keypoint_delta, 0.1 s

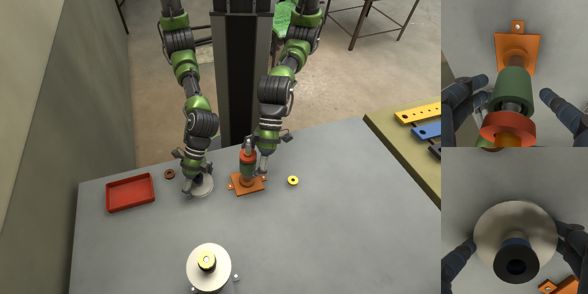R -117 759 449, 0 100 0, 49 1 87, 87, tips 0 -52 145, 12 52 147, -12 52 147. L 57 656 455, -31 95 -3, 19 4 -98, 63, tips 0 40 145, 12 -40 146, -12 -41 147. Base. Camera 776, -4 78 62, 100 6 0

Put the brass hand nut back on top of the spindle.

R500489500508499514493500487t500543491i500465496m500464496 L539502508516504491504504505t500505501i500496500m500497500 B500500500
